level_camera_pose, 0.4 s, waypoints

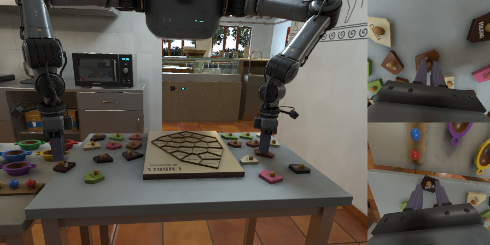R -365 299 621, 0 100 0, -40 0 92, 33. L 300 322 759, 0 100 0, -17 0 -99, 15. Base. Camera 349, 1 29 96, 100 -3 0
R409575405500600500460500592033 L575581440500600500483500401015 B500500500

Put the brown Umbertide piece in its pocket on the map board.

L575577440500600500483500401010
